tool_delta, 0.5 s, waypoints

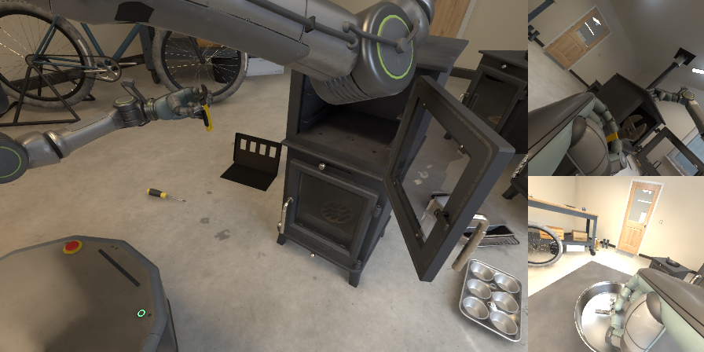R 292 118 786, -25 92 31, 52 -14 85, 3, tips 21 40 128, 22 67 131, 8 54 74, -12 52 66, -27 50 60. L -149 323 759, 81 0 -59, -58 18 -80, 4, tips 20 -38 128, 23 -67 130, 8 -53 74, -12 -52 66, -26 -50 60. Camera 921, 2 59 81, 100 -3 0

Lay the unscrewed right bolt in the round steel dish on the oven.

R500500500500500500508t500494500i499509499m500499507r500498505l500499504 L500500500500500500496t503476486i504523482m500501501r500500500l501501501
